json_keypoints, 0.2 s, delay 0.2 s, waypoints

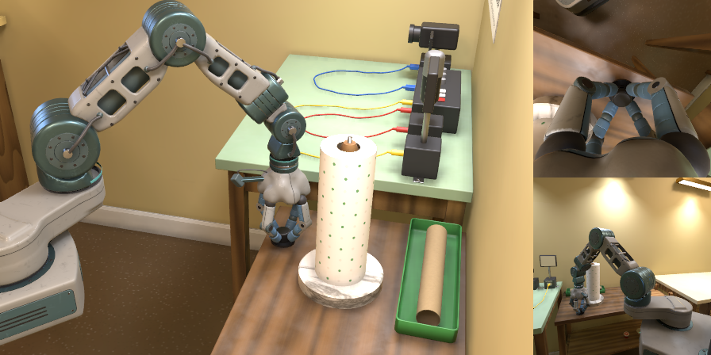R 613 -7 794, 0 0 -100, 94 35 0, 26, tips 0 -23 156, 23 0 157, 0 22 157, -23 0 157. Base. Camera -3 -954 1592, 45 74 -51, 85 -52 0
{"arm": {"points": [612.9, -6.8, 913.7, 590.9, -15.4, 793.8, 634.5, 1.0, 793.6], "thumb": [0.0, -23.2, 156.5], "index": [22.7, 0.0, 157.3], "middle": [0.0, 22.3, 157.4], "ring": [-22.9, 0.0, 157.3]}, "base": [0.0, 0.0, 0.000]}

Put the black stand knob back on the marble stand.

{"arm": {"points": [619.2, -15.8, 986.1, 604.5, -23.2, 866.2, 632.7, -8.4, 866.0], "thumb": [0.0, -11.1, 151.5], "index": [4.9, 0.0, 148.3], "middle": [0.0, 4.3, 148.3], "ring": [-4.1, 0.0, 148.1]}, "base": [0.2, 0.0, 0.000]}
